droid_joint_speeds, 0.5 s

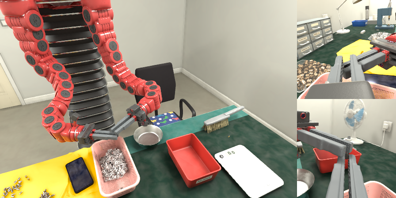R joints 41 -1 -26 18 37 -29 77, 614 94 182, 50 87 0, 87 -50 0, 6. L joints 27 6 3 20 90 -30 -83, 608 102 204, 47 -88 -8, -88 -47 0, 12. Torso joints 776. Camera 1141 55 668, -80 29 -53, 36 93 -4

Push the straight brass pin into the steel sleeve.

[0.00, 0.00, 0.00, 0.00, 0.00, 0.00, 0.00, 1.00, 0.04, 0.00, 0.01, 0.03, 0.02, -0.01, 0.12, 0.85, 0.000]
